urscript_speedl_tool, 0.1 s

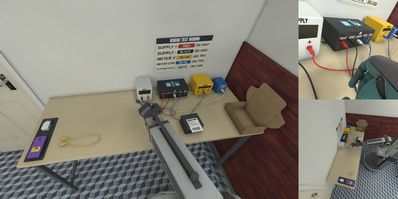R 17 777 628, -21 94 26, 76 -1 65, 6, tips 18 30 104, 18 66 105, 6 36 87, -9 31 78, -19 32 70. Base. Head 0 46. Camera 849, 0 72 69, 100 0 0

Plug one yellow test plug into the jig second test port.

speedl(in_tool([0.100, -0.250, 0.046, 0.18, -0.01, -0.49]), a=5)
rq_move(239)
set_thumb([0.000, 0.000, 0.000])
set_index([0.000, 0.000, 0.000])
set_middle([0.000, 0.000, 0.000])
set_ring([0.000, 0.000, 0.000])
set_little([0.000, 0.000, 0.000])
set_base([0.000, 0.000, 0.00])
set_head([0.00, 0.00])
